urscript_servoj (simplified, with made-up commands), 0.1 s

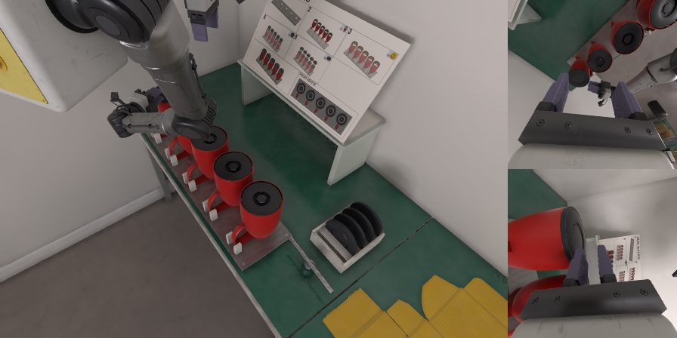R joints 22 1 -98 71 -63 -90 21, 365 82 1000, 100 -2 -6, 6 0 100, 20. L joints 94 -2 -107 94 94 -72 -169, 421 -119 1251, 0 0 -100, -99 -12 0, 71. Torso joints 643. Base. Camera -322 -588 1691, 58 25 -78, 40 -92 0
right: servoj([0.3866, 0.0117, -1.7026, 1.2437, -1.1012, -1.5633, 0.3622])
right: rq_move(202)
left: servoj([1.6477, -0.0301, -1.8708, 1.6335, 1.6332, -1.2648, -2.9478])
left: rq_move(62)
set_torso([0.643])
set_base([0.000, 0.000, 0.0000])

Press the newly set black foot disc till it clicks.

right: servoj([0.4171, 0.0370, -1.6196, 1.3225, -0.9360, -1.4636, 0.2644])
set_base([0.000, 0.000, -0.0002])
